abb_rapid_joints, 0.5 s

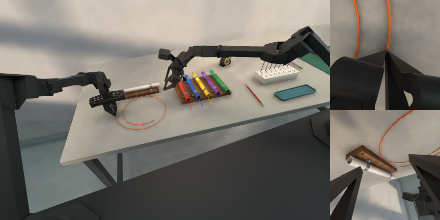R joints 41 54 44 21 48 -34, 544 29 92, 26 58 -77, -91 40 0, 66. L joints 20 39 79 1 63 17, 527 300 13, -2 -1 -100, 3 100 -1, 1. Camera -59 187 524, 70 -16 -70, -31 -95 -9
T_ROB_R: MoveAbsJ [41.3,53.9,43.8,21.4,47.5,-34.3], vmax, fine, tool0;
T_ROB_R: g_MoveTo 66.0;
T_ROB_L: MoveAbsJ [19.6,38.6,79.2,1.1,62.9,17.4], vmax, fine, tool0;
T_ROB_L: g_MoveTo 1.0;

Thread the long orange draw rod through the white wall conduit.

T_ROB_L: MoveAbsJ [15.1,36.2,74.5,1.2,65.2,-4.4], vmax, fine, tool0;
T_ROB_L: g_MoveTo 0.0;
